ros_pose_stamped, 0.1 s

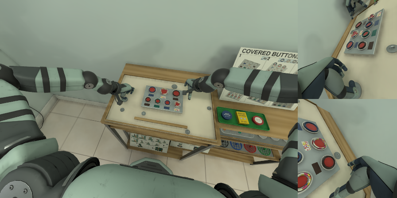R 563 -135 74, 0 -1 -100, 97 24 0, 58, tips 13 -10 103, 13 86 105, 5 36 62, -8 34 56. L 486 198 48, 0 -2 -100, -87 50 -1, 20, tips 13 -17 90, 14 -62 92, 5 -36 62, -8 -34 55. Base. Head 10 57. Camera 124 13 623, 53 9 -84, 17 -98 0
right_pose: {position: {x: 0.5632, y: -0.1350, z: 0.0744}, orientation: {x: 0.615, y: 0.789, z: -0.001, w: 0.003}}
right_gripper: {position: 0.0585}
right_thumb: {thumb_x: 0.0125, thumb_y: -0.0101, thumb_z: 0.1034}
right_index: {index_x: 0.0128, index_y: 0.0855, index_z: 0.1049}
right_middle: {middle_x: 0.0052, middle_y: 0.0364, middle_z: 0.0619}
right_ring: {ring_x: -0.0082, ring_y: 0.0336, ring_z: 0.0555}
left_pose: {position: {x: 0.4862, y: 0.1978, z: 0.0477}, orientation: {x: 0.501, y: -0.865, z: 0.009, w: 0.005}}
left_gripper: {position: 0.0198}
left_thumb: {thumb_x: 0.0135, thumb_y: -0.0167, thumb_z: 0.0902}
left_index: {index_x: 0.0136, index_y: -0.0618, index_z: 0.0918}
left_middle: {middle_x: 0.0053, middle_y: -0.0363, middle_z: 0.0624}
left_ring: {ring_x: -0.0081, ring_y: -0.0335, ring_z: 0.0555}
base: {forward: 0.0000, left: 0.0000, turn_left: 0.000}
head: {pan: 0.174, tilt: 0.995}

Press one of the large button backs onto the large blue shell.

right_pose: {position: {x: 0.5631, y: -0.1349, z: 0.0743}, orientation: {x: 0.615, y: 0.789, z: -0.002, w: 0.003}}
right_thumb: {thumb_x: 0.0129, thumb_y: -0.0098, thumb_z: 0.1034}
right_index: {index_x: 0.0124, index_y: 0.0882, index_z: 0.1043}
right_middle: {middle_x: 0.0052, middle_y: 0.0366, middle_z: 0.0612}
right_ring: {ring_x: -0.0082, ring_y: 0.0337, ring_z: 0.0548}
left_pose: {position: {x: 0.4848, y: 0.2235, z: 0.0429}, orientation: {x: 0.531, y: -0.847, z: 0.010, w: 0.005}}
left_gripper: {position: 0.0201}
left_thumb: {thumb_x: 0.0139, thumb_y: -0.0160, thumb_z: 0.0909}
left_index: {index_x: 0.0136, index_y: -0.0621, index_z: 0.0910}
left_middle: {middle_x: 0.0053, middle_y: -0.0363, middle_z: 0.0625}
left_ring: {ring_x: -0.0082, ring_y: -0.0335, ring_z: 0.0556}
base: {forward: -0.0002, left: 0.0001, turn_left: 0.000}
